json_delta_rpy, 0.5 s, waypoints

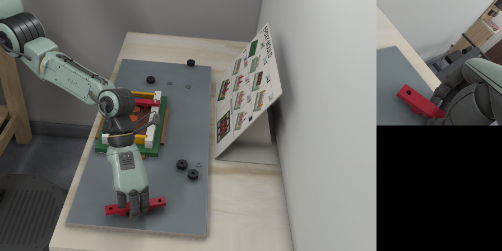R 602 -450 52, 0 0 -100, 28 -96 0, 18, tips 20 37 148, 31 74 150, 8 74 150, -13 49 74. Base. Camera 681 -1146 892, 4 77 -64, 100 0 7

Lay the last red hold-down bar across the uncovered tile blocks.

{"arm": {"position": {"x": -5.7, "y": 35.7, "z": 76.4}, "rotation": {"roll": 0.3, "pitch": 0.0, "yaw": -2.5}, "grip": 0.03, "thumb": {"thumb_x": 1.0, "thumb_y": 10.0, "thumb_z": -2.0}, "index": {"index_x": -1.3, "index_y": -5.8, "index_z": -2.0}, "middle": {"middle_x": -0.3, "middle_y": -6.0, "middle_z": -2.1}, "ring": {"ring_x": 0.0, "ring_y": 1.3, "ring_z": -5.8}}, "base": {"forward": 0.1, "left": 0.0, "turn_left": 0.0}}
